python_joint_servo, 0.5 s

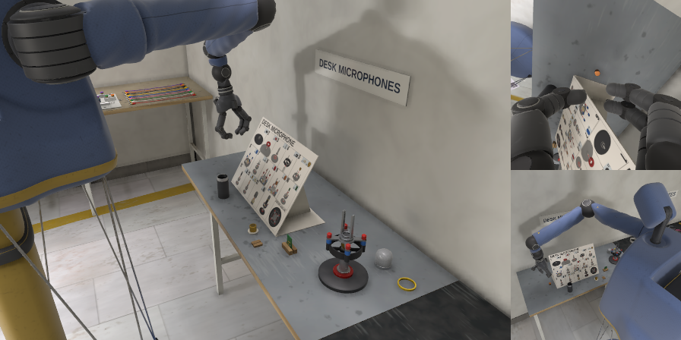R joints 94 -9 -115 78 -75 3 170, 736 224 178, 9 -15 -98, 99 13 7, 28, tips 0 -26 159, 15 25 160, -15 24 160. Torso joints 871. Base. Camera -54 -1106 797, 49 74 -45, 82 -56 -3
arm.servo_j([1.638, -0.164, -1.999, 1.358, -1.304, 0.058, 2.970])
arm.gripper.move(0.028)
arm.move_thumb(0.000, -0.026, 0.159)
arm.move_index(0.015, 0.025, 0.160)
arm.move_middle(-0.015, 0.024, 0.160)
torso.move(0.871)
base.move(0.000, 0.000, 0.000)

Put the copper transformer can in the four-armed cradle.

arm.servo_j([1.491, -0.181, -2.048, 1.192, -1.255, -0.010, 2.996])
